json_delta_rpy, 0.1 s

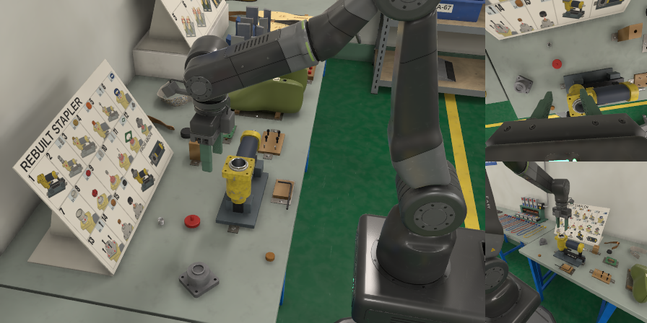R 497 -30 983, 0 0 -100, -9 -100 0, 54. Base. Camera 261 821 1673, 15 -77 -62, -98 -20 1

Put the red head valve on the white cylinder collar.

{"arm": {"position": {"x": 11.0, "y": 6.4, "z": -19.9}, "rotation": {"roll": -0.1, "pitch": -0.1, "yaw": -2.0}}}
